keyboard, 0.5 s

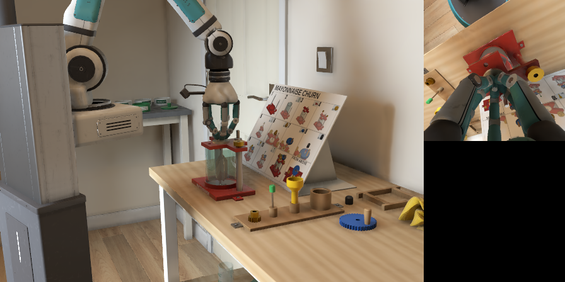R 17 273 1318, 0 100 2, 85 -1 52, 7, tips 0 -11 147, 11 -4 148, 7 10 147, -6 9 147, -10 -3 148. Base. Camera 1285, -1 22 98, 100 3 0

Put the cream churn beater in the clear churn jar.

> z18 thumb 0 -10 0 index 11 -3 -1 middle 7 9 -1 ring -7 8 0 little -11 -4 -1
